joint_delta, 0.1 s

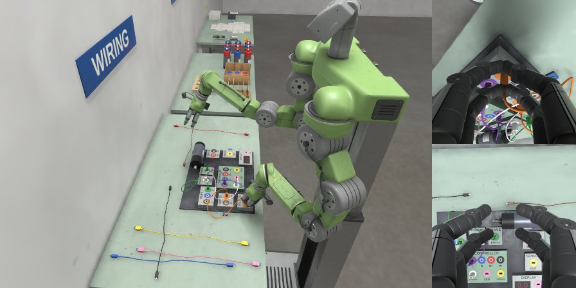R joints 20 -17 87 47 47 -117 112, 566 -336 1115, 41 0 -91, 0 -100 0, 30, tips 18 -23 147, 18 23 146, -18 23 147, -18 -23 147. L joints -59 -42 41 94 21 -87 -50, 254 -54 860, 23 -24 -94, 71 70 0, 0, tips 18 3 145, 18 -6 145, -18 -7 146, -18 8 146. Torso joints 828. Base. Camera 331 947 1925, 6 -80 -59, -100 -8 0

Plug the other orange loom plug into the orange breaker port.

R500505499496501499500499t500501500i500500500m500500500r500499500 L505509496485505496495500t500464470i500548453m500552450r500448450 T499 B500500500
